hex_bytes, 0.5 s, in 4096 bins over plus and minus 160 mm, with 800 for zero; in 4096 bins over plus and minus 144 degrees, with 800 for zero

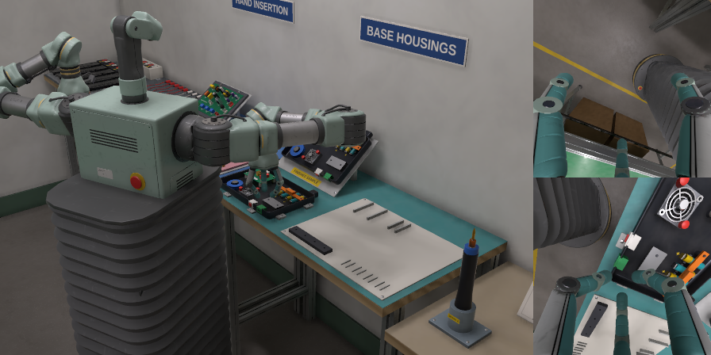R -22 848 1656, 2 100 0, 84 -1 54, 34, tips 0 -25 146, 21 12 146, -22 12 146. L -609 670 1815, 0 100 0, 100 0 9, 142, tips 0 82 147, 71 -41 147, -71 -41 147. Base. Camera 1711, -1 44 90, 100 2 0

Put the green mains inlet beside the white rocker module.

2DC9EF6908028058F9C2E8008008008008008008008008007F78087FB800800800000800800800800800800800800800800800800
